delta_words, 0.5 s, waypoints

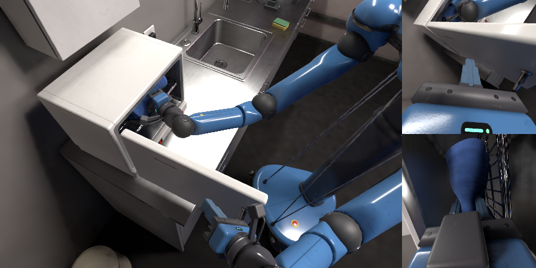R -184 605 596, -65 7 75, 5 100 -4, 31. L 35 552 163, -44 49 75, 78 62 6, 0. Camera 853, 3 83 56, 100 -3 0

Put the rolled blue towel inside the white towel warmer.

R left 8 down 1 away 4 tipaway 1 tipleft 1 close 8 L right 0
